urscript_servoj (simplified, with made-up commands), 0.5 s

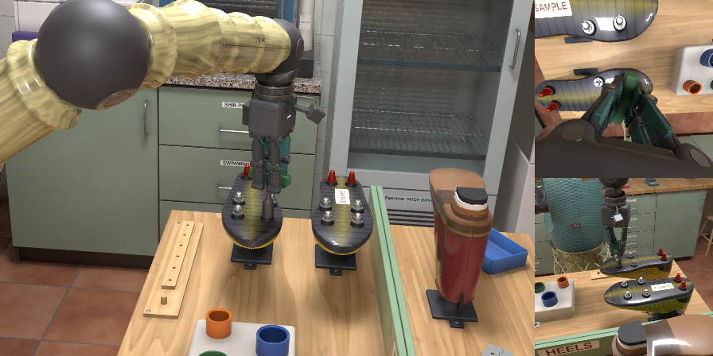R joints 128 10 68 93 -53 -76 92, 675 153 226, 0 0 -100, -37 -93 0, 15. Torso joints 476. Camera 685 -1072 763, -1 92 -40, 100 3 5
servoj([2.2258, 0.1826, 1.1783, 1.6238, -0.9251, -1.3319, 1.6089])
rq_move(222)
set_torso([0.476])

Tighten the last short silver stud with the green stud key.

servoj([2.2358, 0.1783, 1.1649, 1.6240, -0.9138, -1.3223, 1.6328])
rq_move(255)
